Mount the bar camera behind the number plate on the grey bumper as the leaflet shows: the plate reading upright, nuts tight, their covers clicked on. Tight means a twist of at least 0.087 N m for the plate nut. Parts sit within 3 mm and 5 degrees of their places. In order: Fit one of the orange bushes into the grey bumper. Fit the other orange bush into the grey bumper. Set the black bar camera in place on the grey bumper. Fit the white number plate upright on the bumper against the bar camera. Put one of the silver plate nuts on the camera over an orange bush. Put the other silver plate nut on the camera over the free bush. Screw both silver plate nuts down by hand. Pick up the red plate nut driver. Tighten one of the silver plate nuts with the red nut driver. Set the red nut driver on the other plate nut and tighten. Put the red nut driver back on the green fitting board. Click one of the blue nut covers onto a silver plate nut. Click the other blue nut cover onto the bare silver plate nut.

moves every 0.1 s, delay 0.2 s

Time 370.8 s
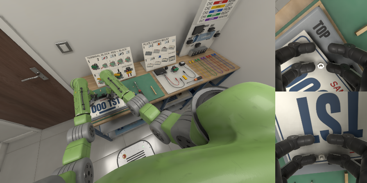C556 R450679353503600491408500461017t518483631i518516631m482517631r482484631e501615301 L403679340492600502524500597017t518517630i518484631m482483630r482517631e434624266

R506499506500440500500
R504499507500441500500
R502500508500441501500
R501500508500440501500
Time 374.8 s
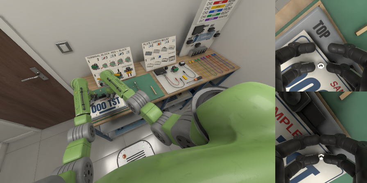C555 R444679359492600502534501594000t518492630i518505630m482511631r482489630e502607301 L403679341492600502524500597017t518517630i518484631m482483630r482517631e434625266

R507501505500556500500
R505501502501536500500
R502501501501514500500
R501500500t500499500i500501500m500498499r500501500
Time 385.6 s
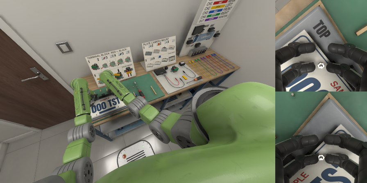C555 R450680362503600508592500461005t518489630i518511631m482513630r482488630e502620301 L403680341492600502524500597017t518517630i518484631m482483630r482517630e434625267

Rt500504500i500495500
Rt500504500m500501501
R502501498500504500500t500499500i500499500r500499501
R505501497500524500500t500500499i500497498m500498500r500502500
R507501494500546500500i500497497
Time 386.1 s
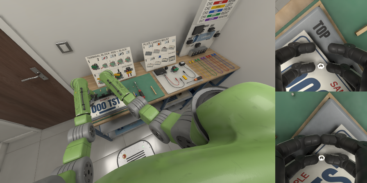C556 R450680361503600508592500461000t518493631i518506631m482513629r482488630e502620300 L403680340492600502524500597017t518517630i518484631m482483630r482517630e434625266

R507501492500558500500t500503498i500495497m500496499r500504499
R507501491499560500500t500502499i500497498m500498500r500502500
R505501491499560499500m500499500
R504501490499560499500
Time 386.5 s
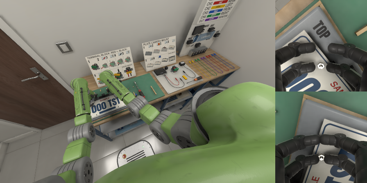C556 R452680360506600505560500420000t518492630i518505630m482512629r482489629e502618300 L403680341492600502524500597017t518517630i518484631m482483630r482517630e434625266

R502501490500560499500
R500501490500560499500
R498501490499561500500
R496501491499560500500
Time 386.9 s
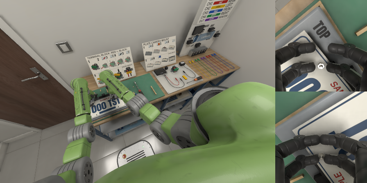C556 R453680356508600498480500402000t518492630i518505630m482512629r482489629e501614301 L403680340492600502524500597017t518517630i518484631m482483630r482517630e434625266

R495501493499560500500
R493501494499560499500
R493501496499560500500e499494502
R492501497500560500500e500500501
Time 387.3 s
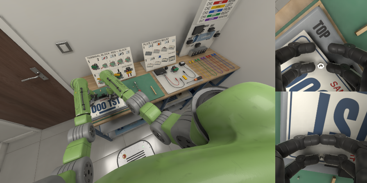C556 R451680353504600493413500450000t518492630i518505630m482512629r482489629e501609302 L403680340492600502524500597017t518517630i518484631m482483630r482517630e434625266

R492501500500560500500e501503500
R492501501499560500500t500501499e500500501
R493501503499561500500e501500501
R494501505500561500500i500498499e501502500
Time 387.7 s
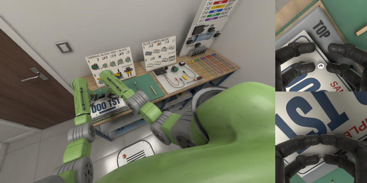C555 R447680353498600492405500532000t518492630i518505630m482512629r482489630e501608302 L403679341492600502524500597017t518517630i518484631m482483630r482517630e434625266

R496501507500560500500e501502499
R498501507500560501500
R500501508500560501500
R501501508500560500500
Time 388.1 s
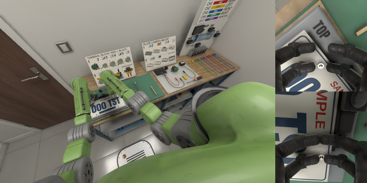C555 R444680355493600496461501592000t518492630i518505630m482512629r482489629e502608302 L403679341492600502524500597017t518517630i518484631m482483630r482517630e434625267

R503501508500560500500
R504501507501560500500
R507501506501560500500
R507501505500556500500
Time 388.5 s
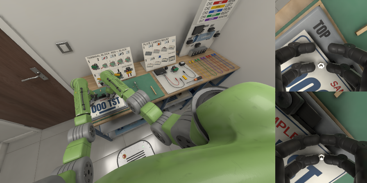C555 R444680359492600503544501590000t518492630i518505630m482512629r482489629e502606301 L403680341492600502524500597017t518517630i518484631m482483630r482517630e434625267

R506501503500537500500
hold
R502499499t500499500i500501499m500501500r500500501
R501498499t500494500i500508500m500503501r500497501
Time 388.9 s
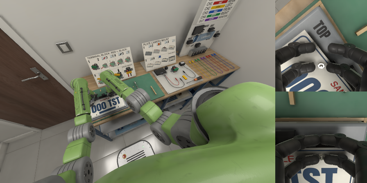C555 R447680362497600507593501538000t518492630i518505630m482512629r482489629e501603302 L403680341492600502524500597017t518517630i518484631m482483630r482517630e434625267

Rt500491500i500511500m500505501r500495501
Rm500504501r500495501
Rr500496501
R501499499500496500500t500499500r500497500
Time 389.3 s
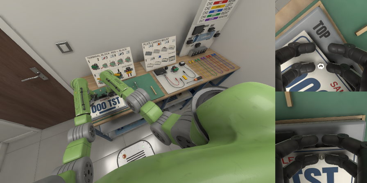C556 R447680361497600507593500536008t518487630i518511630m482514630r482487630e501603301 L403680340492600502524500597017t518517630i518484631m482483630r482517630e434625266

R498499497500477500500r500497500
R495499495500455500500
R495499493500443501500r500499500
R496499492500441501500r500501500
